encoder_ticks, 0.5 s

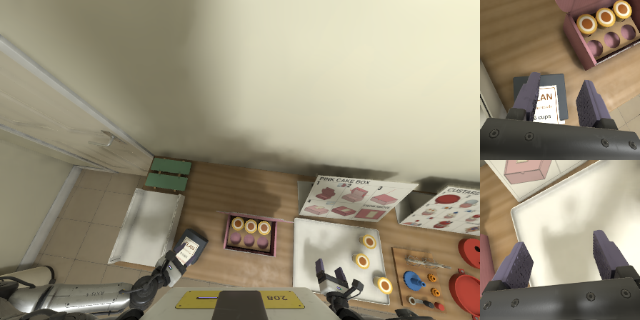R joints -29 62 -75 108 -68 -78 -33, 34 -381 126, 74 -22 -64, -38 -92 -12, 80. L joints 0 68 -95 131 -58 -44 -96, 101 212 202, 52 -49 -71, -69 -73 0, 50. Torso joints 748. Base. Head 0 69. Camera 216 0 932, 36 0 -93, 0 -100 0
1716,2752,1200,3278,1279,1164,1677,80,2048,2826,963,3540,1388,1544,958,50,748,0,0,2048,2048,2830

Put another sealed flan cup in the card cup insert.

1658,2844,1234,3200,1367,1206,1944,80,2048,2826,963,3540,1388,1543,958,50,748,0,0,2048,2048,2830
